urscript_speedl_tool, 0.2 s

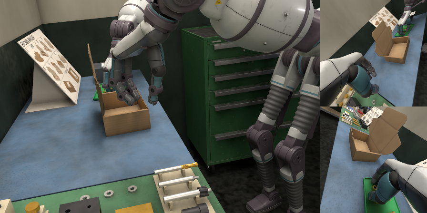R -203 369 1116, 0 100 0, -44 0 -90, 27, tips 21 34 153, 30 82 155, 6 82 154. L -57 213 594, 1 100 0, 90 -1 -44, 27, tips 21 -34 153, 30 -82 154, 6 -82 155. Base. Camera 1243, -3 38 92, 100 9 0

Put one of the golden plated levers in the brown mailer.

speedl(in_tool([0.000, 0.000, 0.000, 0.00, 0.00, 0.00]), a=5) # right
rq_move(211) # right
set_thumb([0.000, 0.026, 0.000]) # right
set_index([0.000, -0.021, 0.002]) # right
set_middle([0.004, -0.027, -0.002]) # right
speedl(in_tool([0.000, 0.000, 0.000, 0.00, 0.00, 0.00]), a=5) # left
rq_move(198) # left
set_thumb([0.000, 0.000, 0.000]) # left
set_index([0.000, 0.000, 0.000]) # left
set_middle([0.000, 0.000, 0.000]) # left
set_base([0.000, 0.000, 0.00])
